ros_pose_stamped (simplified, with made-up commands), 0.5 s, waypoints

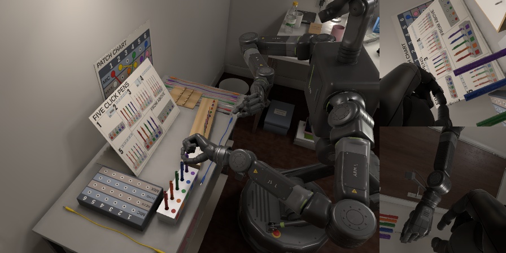R 371 133 1014, 80 56 -22, -49 82 28, 4, tips 15 33 124, 16 61 125, 6 43 75, -10 40 66, -21 39 60. L 556 320 965, 92 24 -32, -26 97 -2, 0, tips 18 -38 107, 20 -52 108, 7 -43 69, -10 -40 61, -22 -40 56. Base. Camera 441 916 1695, 10 -71 -70, -99 -14 0
right_pose: {position: {x: 0.3708, y: 0.1330, z: 1.0137}, orientation: {x: -0.121, y: 0.772, z: 0.272, w: 0.561}}
right_gripper: {position: 0.0040}
right_thumb: {thumb_x: 0.0148, thumb_y: 0.0328, thumb_z: 0.1243}
right_index: {index_x: 0.0159, index_y: 0.0605, index_z: 0.1252}
right_middle: {middle_x: 0.0064, middle_y: 0.0432, middle_z: 0.0746}
right_ring: {ring_x: -0.0101, ring_y: 0.0399, ring_z: 0.0659}
right_little: {little_x: -0.0210, little_y: 0.0387, little_z: 0.0597}
left_pose: {position: {x: 0.5563, y: 0.3196, z: 0.9652}, orientation: {x: -0.113, y: 0.806, z: 0.068, w: 0.577}}
left_gripper: {position: 0.0000}
left_thumb: {thumb_x: 0.0175, thumb_y: -0.0378, thumb_z: 0.1067}
left_index: {index_x: 0.0196, index_y: -0.0521, index_z: 0.1084}
left_middle: {middle_x: 0.0068, middle_y: -0.0433, middle_z: 0.0692}
left_ring: {ring_x: -0.0100, ring_y: -0.0403, ring_z: 0.0613}
left_little: {little_x: -0.0217, little_y: -0.0400, little_z: 0.0557}
base: {forward: 0.0000, left: 0.0000, turn_left: 0.000}

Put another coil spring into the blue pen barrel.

right_pose: {position: {x: 0.3707, y: 0.1332, z: 1.0136}, orientation: {x: -0.121, y: 0.772, z: 0.272, w: 0.561}}
right_gripper: {position: 0.0043}
right_thumb: {thumb_x: 0.0150, thumb_y: 0.0330, thumb_z: 0.1244}
right_index: {index_x: 0.0159, index_y: 0.0606, index_z: 0.1252}
right_middle: {middle_x: 0.0064, middle_y: 0.0431, middle_z: 0.0746}
right_ring: {ring_x: -0.0102, ring_y: 0.0399, ring_z: 0.0657}
right_little: {little_x: -0.0212, little_y: 0.0395, little_z: 0.0589}
left_pose: {position: {x: 0.5560, y: 0.3202, z: 0.9471}, orientation: {x: -0.112, y: 0.805, z: 0.069, w: 0.578}}
left_thumb: {thumb_x: 0.0180, thumb_y: -0.0405, thumb_z: 0.1051}
left_index: {index_x: 0.0200, index_y: -0.0488, index_z: 0.1066}
left_middle: {middle_x: 0.0068, middle_y: -0.0432, middle_z: 0.0697}
left_ring: {ring_x: -0.0100, ring_y: -0.0403, ring_z: 0.0616}
left_little: {little_x: -0.0213, little_y: -0.0395, little_z: 0.0560}
